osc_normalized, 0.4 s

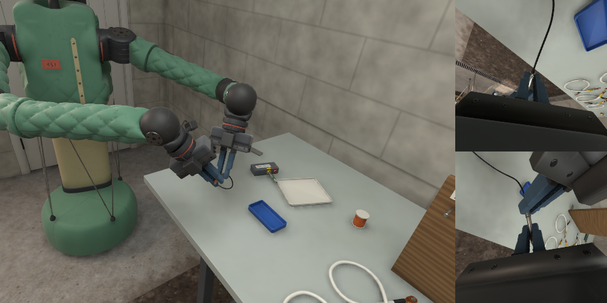R 978 351 169, 19 65 -74, 34 66 67, 7. L 946 383 162, 32 -31 -89, 70 72 0, 10. Camera 1514 79 616, -75 41 -51, 42 90 10

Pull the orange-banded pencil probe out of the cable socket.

[0.048, -0.053, 0.024, 0.000, 0.000, -0.001, 1.00, 0.001, -0.003, 0.000, 0.000, 0.000, -0.001, 1.00]
